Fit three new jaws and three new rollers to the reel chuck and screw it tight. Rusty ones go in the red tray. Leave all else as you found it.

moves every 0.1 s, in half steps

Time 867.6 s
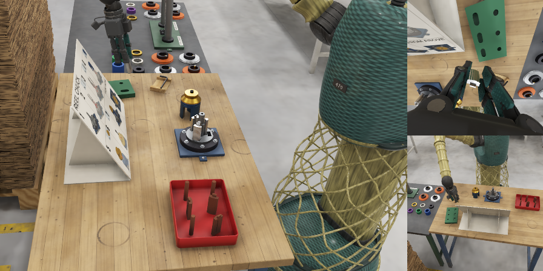C536 R448686611517599498510500600025e527578669

R583480454499412528500e548448531
R581480454495412523500e541466541
R575484457492412517500e532482549
R571488455495414509500e519498542
R571488453498414502500e508508531
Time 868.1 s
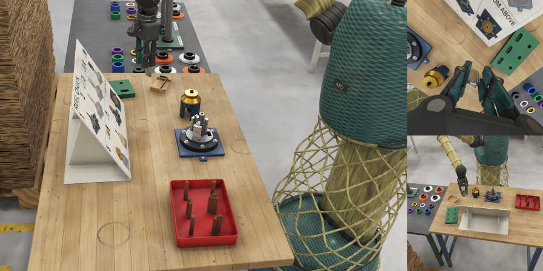C536 R469682599499600500433499574025e537569680

R571488451500412500500e501512522
R571488451500412498500e498514516
R571490451500414498500e493514511
R569492450500414498500e491514505
R568492448500414498500e488514499
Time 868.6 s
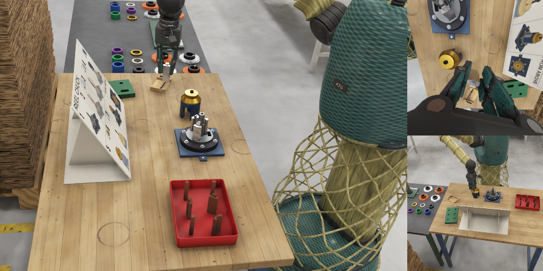C536 R488680585500600500400500499025e537572683

R570492445500414498500e487514495
R572492445498412500500e489510489
R574492445498412500500e488508485
R576490443500414500500e483508478
R578490441500414498500e482506470
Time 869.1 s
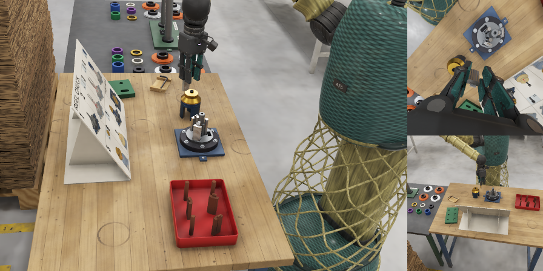C536 R508677570499600500433500425025e533574679

R579490438500416498500e484504464
R579492438500422500500e483502458
R580498440498428500500
R576510443498432498500
R557542455500440498500
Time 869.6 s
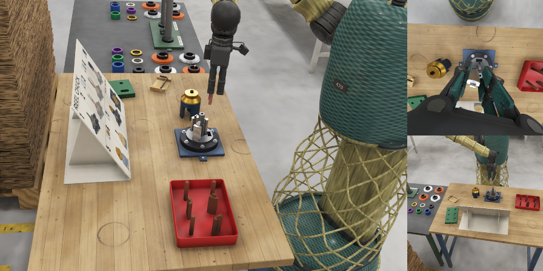C536 R529678554499600500498500400025e529574667

R537574471500450498500e466534452
R516592486498470498500e464544464
R504590498498488500500e470540469
R500570502e481528474
R502548500e486520486
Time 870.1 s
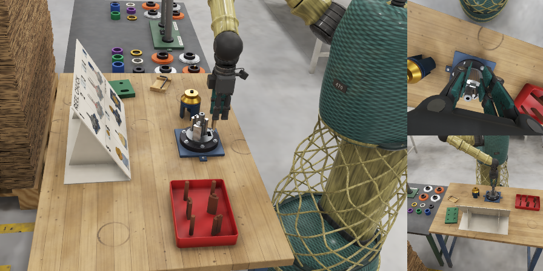C536 R532700552500600500518500402025e521583656

R500524500e493510493
hold
hold
hold
hold
hold
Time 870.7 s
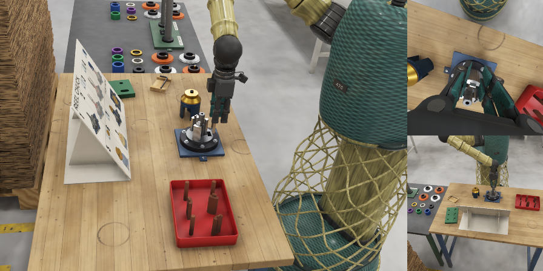C536 R532702552500600500518500402025e520584655

hold
hold
R500500500
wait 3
R494500499502498500500
R488502497504498500500
R488504497
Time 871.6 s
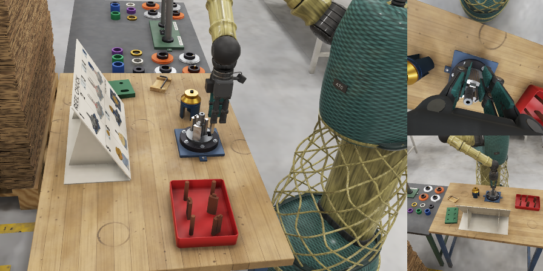C536 R530702552500600501518501402025e520585655

R490504497
R494504499
R498506498
R500510500
R500512500
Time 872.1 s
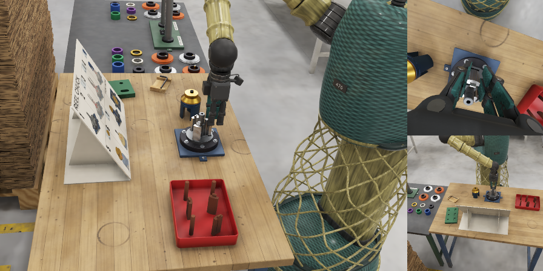C536 R529704551500600502518501402025e519585653

R500514500
R500514500500500498500
R500508500
hold
hold
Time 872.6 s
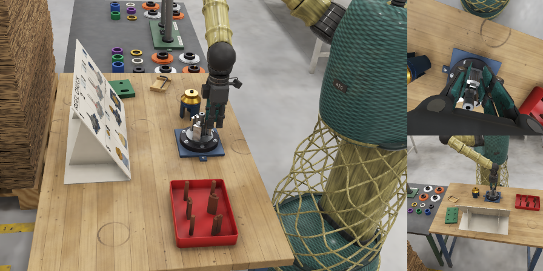C536 R528707551501600501519501402025e518587653

R502500500500500500517
hold
hold
hold
R500488500
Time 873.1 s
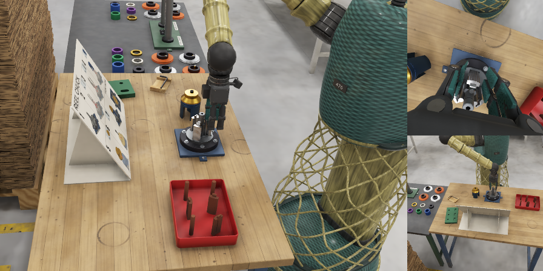C536 R529707551501600501519501402042e518587653

R500470500
R500444500e514482518
R500420502502502500500e520474530
R490418521500516500513e526472549
R474440555500540500500e531478577
